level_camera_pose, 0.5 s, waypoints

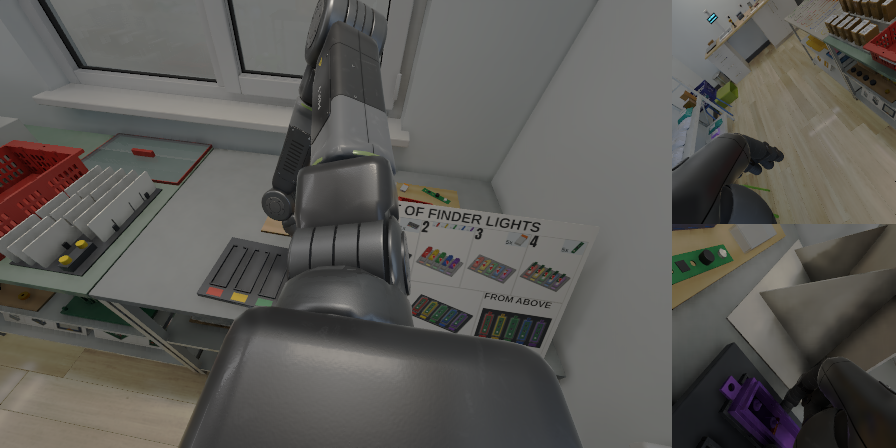R -6 567 334, -8 93 -37, 98 0 -22, 18, tips 15 24 124, 15 69 125, 6 45 63, -10 43 56, -22 42 51. L -522 78 -143, 0 100 0, 99 0 -15, 96, tips 15 12 123, 21 -106 124, 4 -106 125, -13 -107 122, -28 -104 102. Base. Head -81 47. Camera 602, 3 74 68, 100 -4 0
R499642333492593463598500478018t500500500i500500500m500500500r500500500l500500500 L370520214500600500599500485096t500500500i500500500m500500500r500500500l500500500 B500500500 E500500

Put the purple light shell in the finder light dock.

R498642333492593463598500478021t500498500i500502500 L369520214
